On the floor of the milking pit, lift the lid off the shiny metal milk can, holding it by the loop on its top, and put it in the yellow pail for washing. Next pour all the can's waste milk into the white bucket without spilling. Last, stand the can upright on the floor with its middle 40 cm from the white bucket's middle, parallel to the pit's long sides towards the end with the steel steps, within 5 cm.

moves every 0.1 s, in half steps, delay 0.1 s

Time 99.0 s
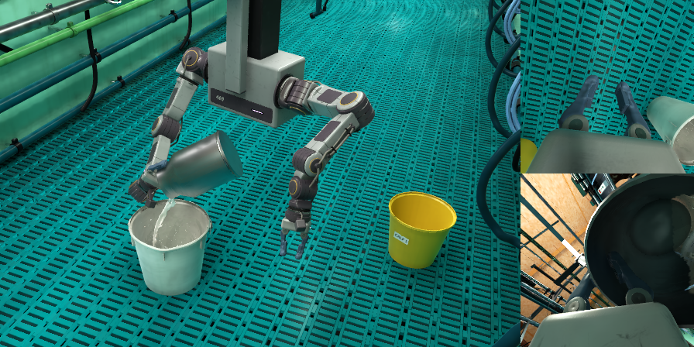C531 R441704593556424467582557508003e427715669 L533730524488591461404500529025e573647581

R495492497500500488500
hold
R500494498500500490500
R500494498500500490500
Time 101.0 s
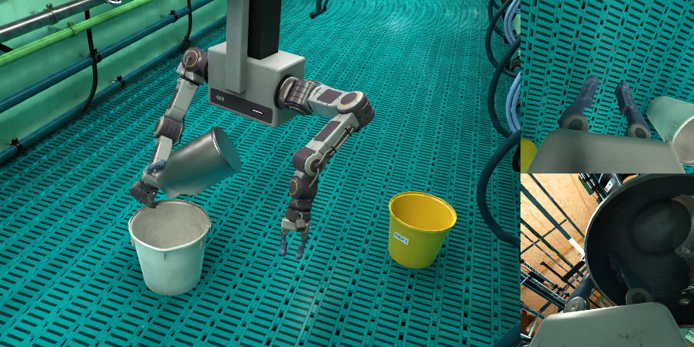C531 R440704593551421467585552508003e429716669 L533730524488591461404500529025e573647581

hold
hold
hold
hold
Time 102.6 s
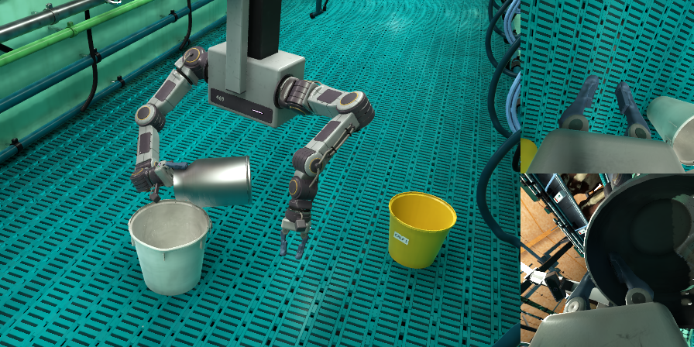C531 R457707594584456469547588504003e414706670 L533730524488591461404500529025e573647581

R490462510497502545500
R463456509497506545500
R436450508497508545500
R416448508496510544500
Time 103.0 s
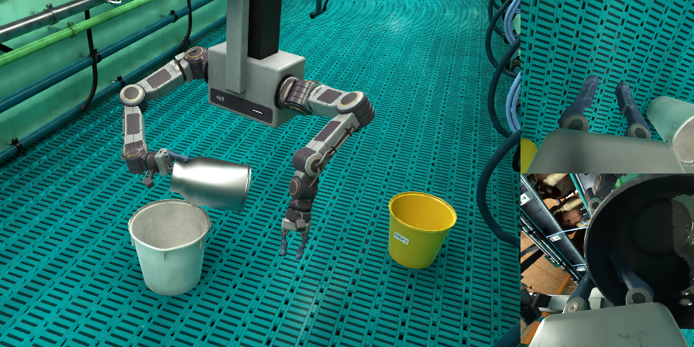C531 R456702595593482469520598502003e401688670 L533730524488591461404500529025e573647581

R406450508496512544500
R403454507496512544500
R401462505497512545500
R401468505497512545500
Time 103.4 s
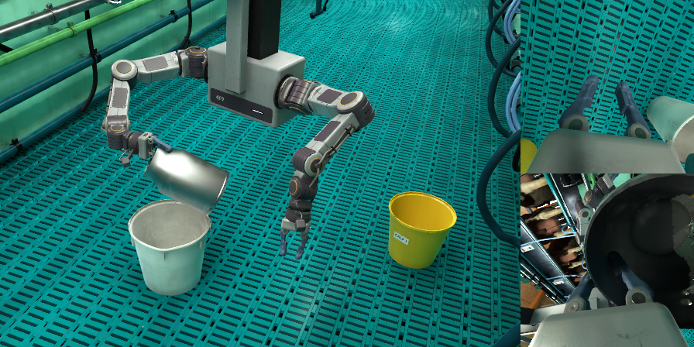C531 R442696597593508463492600502003e393669675 L533730524488591461404500529025e573647581

R401478505499514545500
R401484505499514545500
R400494508501514545500
R400504508501512547500
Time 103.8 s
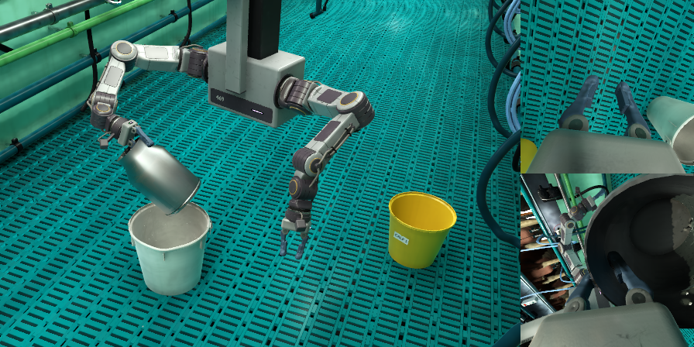C531 R426693598584533457465593503003e392654680 L533730524488591461404500529025e573647581

R399514506503512546500
R399522506505512548500
R399528506505512548500
R397534506506512550500
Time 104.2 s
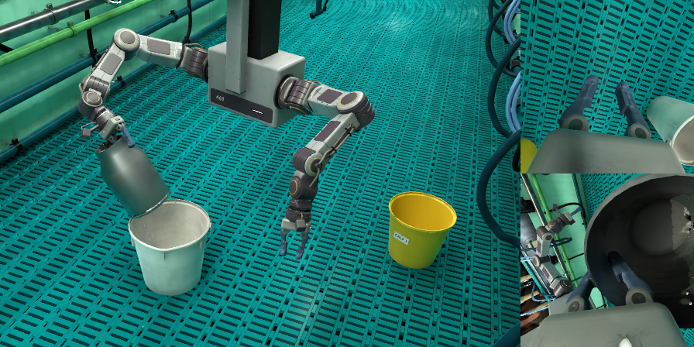C531 R411696599569556454441580509003e394644682 L533730524488591461404500529025e573647581

R397538506506512550500
R395540506508512549500
R397536506510512551500
R397530506510514551500
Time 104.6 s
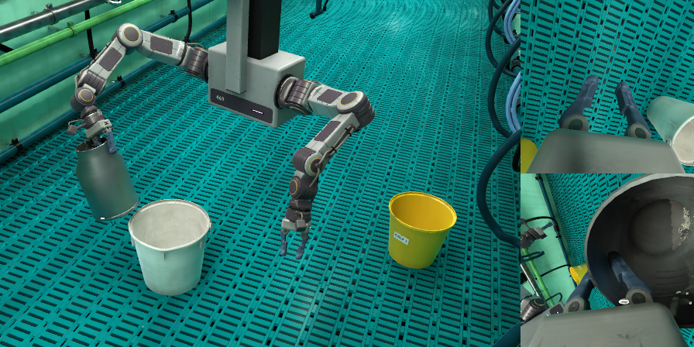C531 R395703601549574453423561516003e397638680 L533730524488591461404500529025e573647581

R405520506509512547500
R418512506508510541500
R436504505507508533500
R451498501505506526500
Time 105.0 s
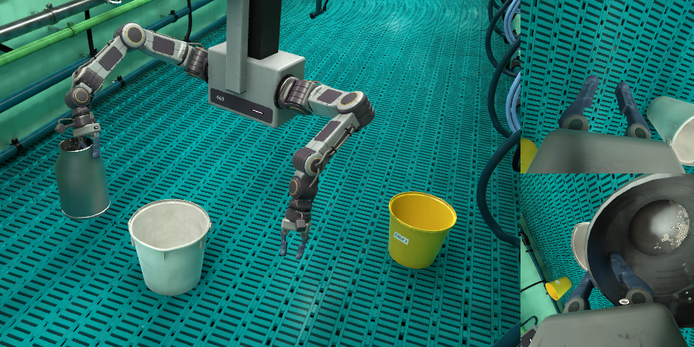C531 R382707602527585455412541524003e400636676 L533730524488591461404500529025e573647581

hold
hold
R491494498
R494494499500500508500
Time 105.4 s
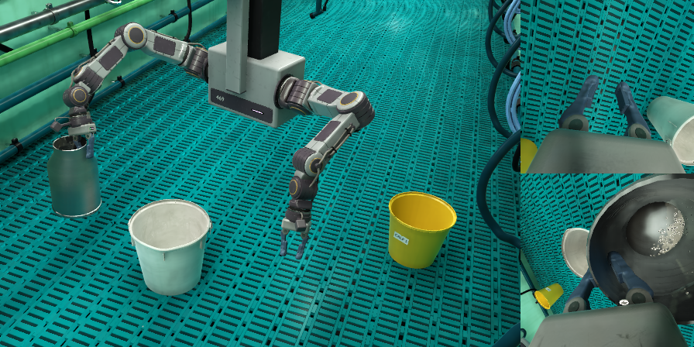C531 R378708602520588456410534527003e401635674 L533730524488591461404500529025e573647581

R496494499500500510500
hold
R498494498502500508500
R496494499502500508500
